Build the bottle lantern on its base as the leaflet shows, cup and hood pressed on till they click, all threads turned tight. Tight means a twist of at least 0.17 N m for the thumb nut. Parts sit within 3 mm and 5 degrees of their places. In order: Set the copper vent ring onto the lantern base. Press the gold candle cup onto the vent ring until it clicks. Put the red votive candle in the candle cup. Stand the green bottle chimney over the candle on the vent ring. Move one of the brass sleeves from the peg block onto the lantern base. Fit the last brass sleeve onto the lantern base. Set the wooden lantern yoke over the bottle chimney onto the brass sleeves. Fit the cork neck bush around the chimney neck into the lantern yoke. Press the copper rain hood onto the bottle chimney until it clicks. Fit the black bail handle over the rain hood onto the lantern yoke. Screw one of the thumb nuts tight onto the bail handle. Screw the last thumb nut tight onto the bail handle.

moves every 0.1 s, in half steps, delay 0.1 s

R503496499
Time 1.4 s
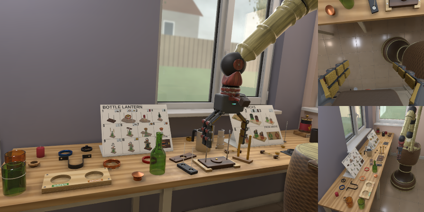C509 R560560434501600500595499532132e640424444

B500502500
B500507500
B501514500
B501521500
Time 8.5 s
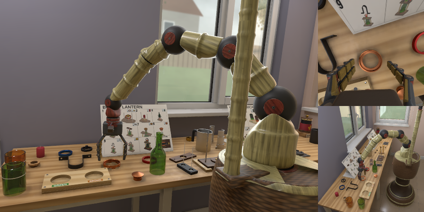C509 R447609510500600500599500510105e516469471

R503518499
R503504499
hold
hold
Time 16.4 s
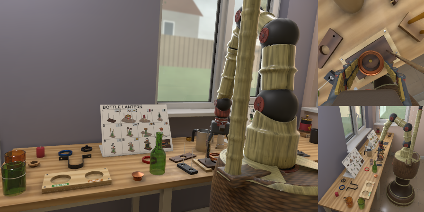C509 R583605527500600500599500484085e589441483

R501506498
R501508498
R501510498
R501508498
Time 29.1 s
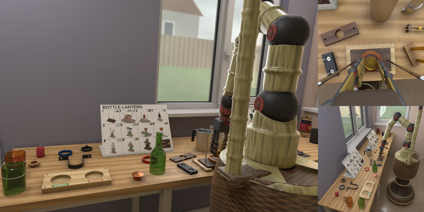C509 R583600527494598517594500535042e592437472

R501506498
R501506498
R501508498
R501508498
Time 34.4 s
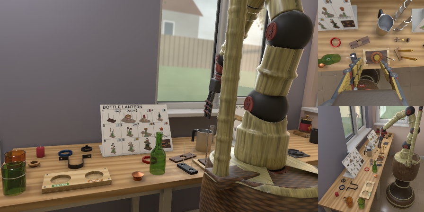C509 R567549523494598517594500535060e577417429

B502562500
B502566500
B502569500
B502569500
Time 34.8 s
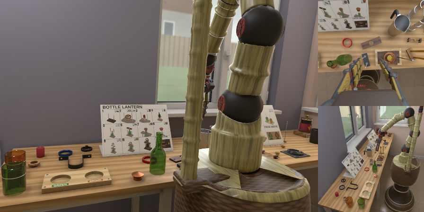C509 R546549517494598516594500535060e559417424

B502567500
B502565500
B502560500
B502554500
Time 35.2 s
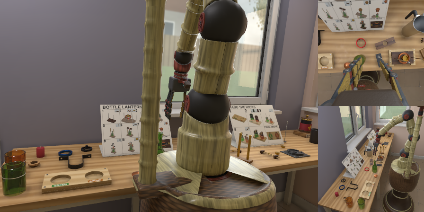C509 R516549507494598517594500535060e526417414

B502547500
B501539500
B501529500
B501519500
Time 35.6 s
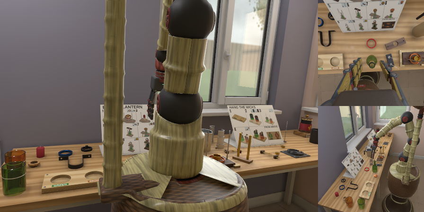C509 R499549503494598517594500535060e513417410

hold
hold
hold
hold
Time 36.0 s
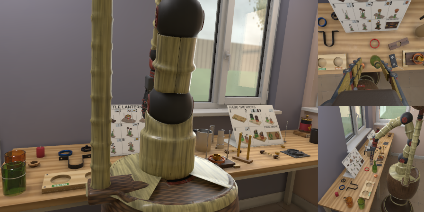C509 R495549502494598517594500535060e508417409

hold
hold
hold
hold
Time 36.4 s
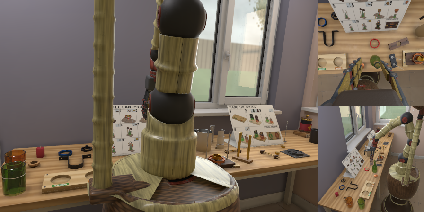C509 R495549501494598517594500535060e508417409

R503478499
R494462499500500500497
R458472506
R415496512498500499500
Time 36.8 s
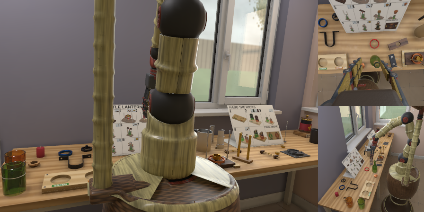C509 R495546502494598517594500535060e508417406

R386512519496500500500
R376514520
R375512519497500501500
R376510518497498501500
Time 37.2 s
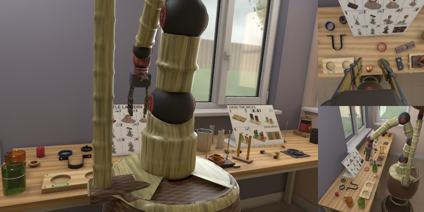C509 R474547505496599515594499534057e504417415

R376510518496498503500
R377514519495500502500
R376514520495500502500
R376514520495498502500
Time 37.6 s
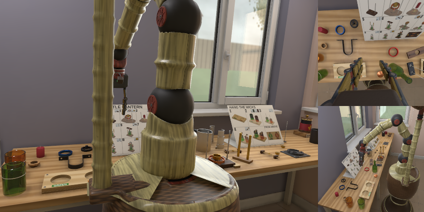C509 R445550510498599511594498534057e489422431

R376512520496500503500
R377510519496500503500
R377512519495500502500
R376512520495500502500
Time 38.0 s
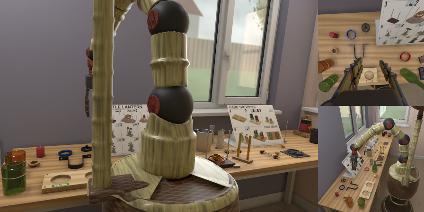C509 R422553514498600508594499535057e478428438

R376512520496500500500
R376512520497498501500
R376512520496498503500
R379514520496500503500
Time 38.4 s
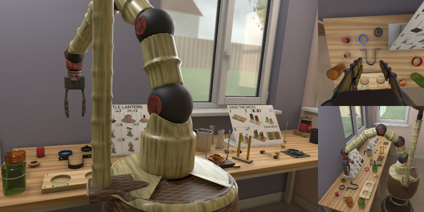C509 R396556518500600504594498535057e462438448

R379520520496500503500
R381528521497500501500
R389546518
R402564516499500502500
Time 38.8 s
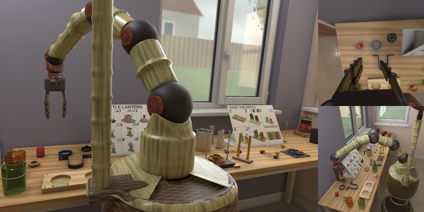C509 R371560522501600501594499535057e445454456

R424586513
R447596509
R473596503501500503500
R492582502
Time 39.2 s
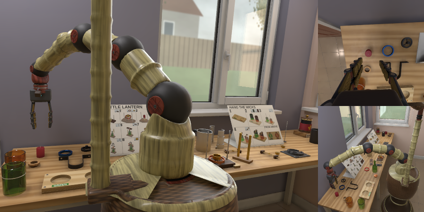C509 R353577525501600500594499535057e431475462

R502558501
R504534500
R503512499
R504502497
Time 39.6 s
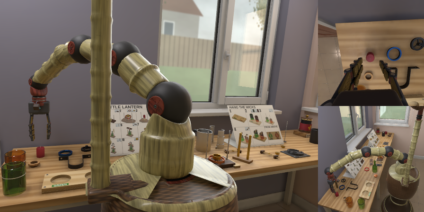C509 R352590526501600500594499535057e428483464

hold
hold
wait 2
R504496500
hold
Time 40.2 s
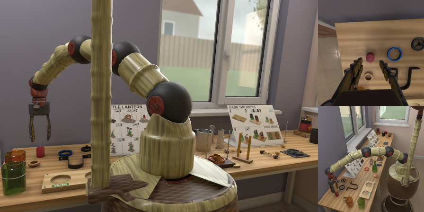C509 R352591526500600500594500535057e428483464

R505494498
hold
hold
hold
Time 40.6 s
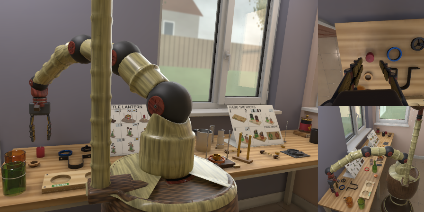C509 R352591526500600500594500535057e429483464

R500508500
R497522501
R498542499
R498550499
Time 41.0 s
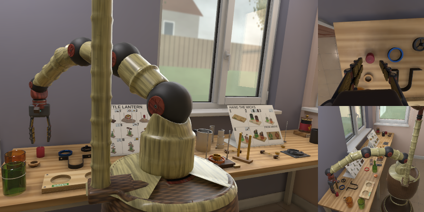C509 R351595526500600500594500535057e428485464

R501554498
R503546499
R504532497
R504518497
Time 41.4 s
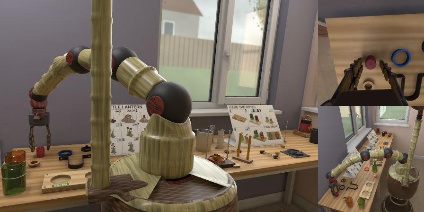C509 R351606526500600500594500535057e426493466

R504506497
hold
hold
R503496499499500502470
hold
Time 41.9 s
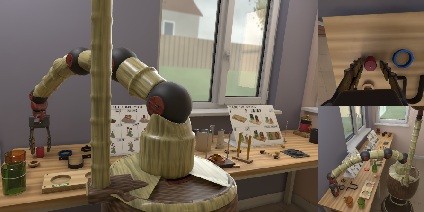C509 R351608526500600500594500535057e426494466

R503496499500500500500
hold
hold
hold
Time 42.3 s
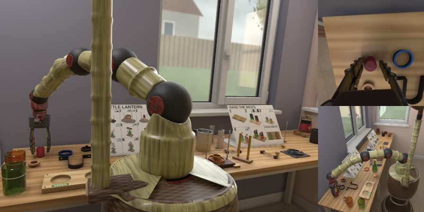C509 R351608526500600500594500535052e426494466

hold
hold
hold
hold
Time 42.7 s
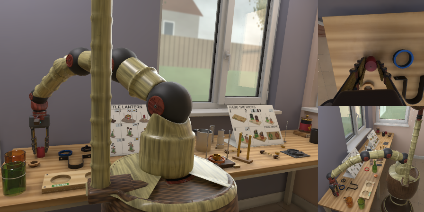C509 R351608526500600500594500535036e426494466

hold
hold
R504474497
R504450497
R503414499
